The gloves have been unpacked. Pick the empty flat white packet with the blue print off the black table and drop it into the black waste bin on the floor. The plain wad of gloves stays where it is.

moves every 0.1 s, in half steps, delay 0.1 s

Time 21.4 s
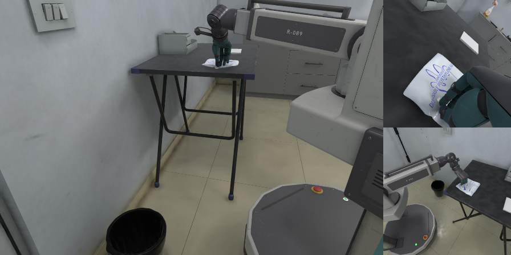C527 R526563529501600500525499597000t515546619i521557621m505557622r488553620l472556607e540515484

R501486501t500493502i500504501m499502501r500502500l500501500
R501488501m499499501r500503500l500503500
R501494501t500493502i500503501
hold
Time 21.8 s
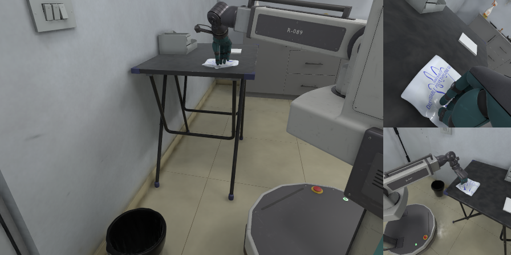C527 R526561529500600500525499597004t515540621i521561622m504557623r488556620l472558608e540513484

Ri500499500
Rt500494500i500501500m500506500r500506500l500505500
R499500501499500501500t500491500i500504500m500509500r500510500l500508500
R497500500t500488500i500508500m500512500l500508500
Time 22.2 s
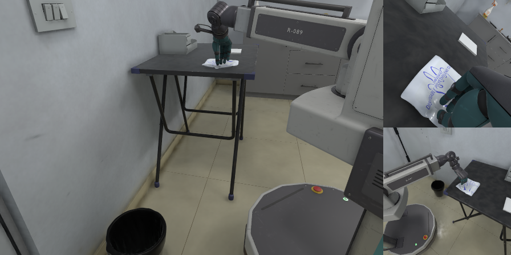C527 R526561529500600500525500597011t515535622i521562622m504561623r488561620l473562608e540513484

R497500500496500501500t500488500i500511500m500512500r500508500l500509500
R497500500t500488500i500512500m500512500r500510500l500512499
R497502500496500501500t500490500i500509500m501509500r500510500l500511499
R497504500r500509500l500508499
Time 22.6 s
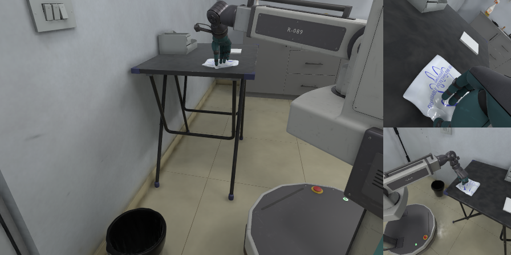C527 R525561529500600498525502597036t515523622i521573623m504574623r488571620l473573608e540512485

R497506500497498500500m500502500
R497506500497498500500l500502500
R497508500496500501500
R499508499
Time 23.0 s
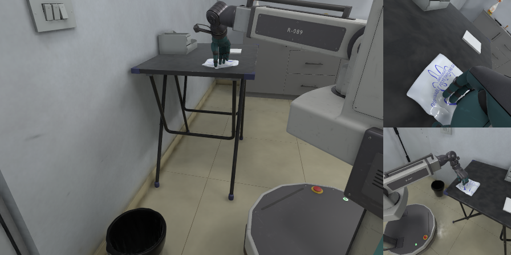C527 R524562528499600496525505597044t515518622i521577622m504577623r488578620l473579607e539513485

R499508499
R497506494
R495502489
R494500481
